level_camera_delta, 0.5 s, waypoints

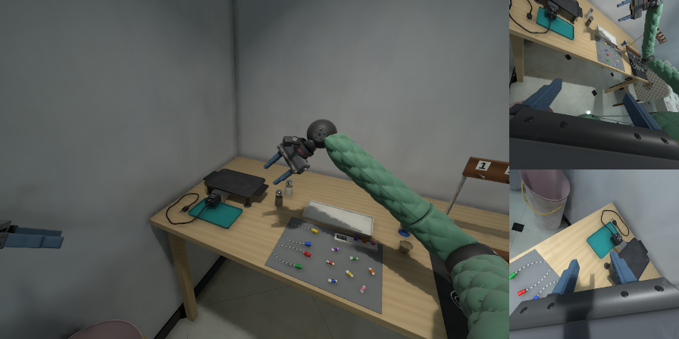R 61 370 682, -68 72 12, -46 -55 70, 56. L -408 339 345, 74 52 43, 66 -44 -61, 110. Camera 1449, 0 46 89, 100 0 0

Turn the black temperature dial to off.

R385555581521439474500 L499500499500500500500
